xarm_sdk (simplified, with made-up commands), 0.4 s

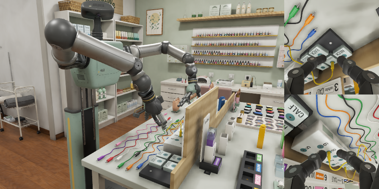R 543 -112 980, 21 41 -89, -85 52 4, 18, tips 0 -19 145, 23 100 131, 0 17 146, -23 102 129. L 571 327 968, 25 -24 -94, 75 67 3, 19, tips 0 20 145, 23 -102 129, 0 -17 147, -23 -102 129. Base. Camera 915 -890 1323, -51 83 -23, 85 53 1
right.set_servo_cartesian([543.3, -112.1, 980.0, 177.4, 27.2, -122.4])
right.set_gripper_position(121)
right.move_thumb(0.0, -18.7, 144.8)
right.move_index(23.0, 100.4, 131.2)
right.move_middle(0.0, 17.0, 146.2)
right.move_ring(-23.0, 102.4, 129.3)
left.set_servo_cartesian([571.3, 327.0, 968.4, 178.4, 20.3, 131.2])
left.set_gripper_position(130)
left.move_thumb(0.0, 19.6, 144.7)
left.move_index(23.0, -102.2, 129.3)
left.move_middle(0.0, -17.5, 146.9)
left.move_ring(-23.0, -102.5, 129.3)
base.move(0.0, 0.0, 0.0)

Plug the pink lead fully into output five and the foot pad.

right.set_servo_cartesian([474.3, -133.0, 986.2, 179.8, 18.2, -111.0])
right.set_gripper_position(123)
right.move_thumb(0.0, -19.2, 145.0)
right.move_index(23.0, 103.2, 128.5)
right.move_middle(0.0, 17.1, 146.2)
right.move_ring(-23.0, 102.5, 129.6)
left.set_servo_cartesian([504.4, 340.3, 976.8, 175.4, 7.1, 119.1])
left.set_gripper_position(132)
left.move_thumb(0.0, 19.7, 144.6)
left.move_index(23.0, -103.0, 128.9)
left.move_middle(0.0, -17.1, 146.7)
left.move_ring(-23.0, -102.5, 129.4)
base.move(0.2, 0.0, 0.0)
